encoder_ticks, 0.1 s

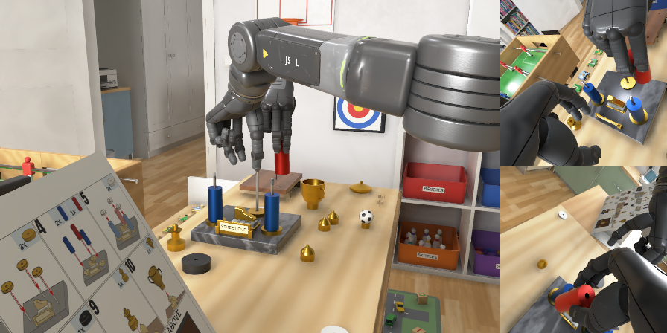R joints 109 64 -91 92 124 -75 -52, 492 -280 939, 0 1 -100, 19 98 1, 20, tips 15 27 124, 24 62 125, 6 63 125, -10 42 56, -22 42 51. L joints 103 -1 -83 58 98 -61 0, 568 -164 939, -12 -7 -99, -49 87 0, 44, tips 15 -17 124, 24 -77 125, 6 -76 126, -10 -40 66, -22 -39 59. Torso joints 189. Base. Camera 596 604 1125, -4 -97 -25, -100 5 0
3293,2779,1015,3100,3457,1198,1454,20,15,27,124,24,62,125,6,63,125,-10,42,56,-22,42,51,3225,2038,1102,2710,3167,1355,2047,44,15,-17,124,24,-77,125,6,-76,126,-10,-40,66,-22,-39,59,189,0,0,2048

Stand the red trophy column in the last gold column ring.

3291,2739,1029,2942,3470,1117,1361,5,17,54,115,22,50,121,6,49,119,-11,42,56,-22,42,51,3220,2038,1101,2708,3167,1357,2045,45,15,-17,124,24,-76,125,6,-76,126,-10,-40,66,-22,-40,60,191,0,0,2048
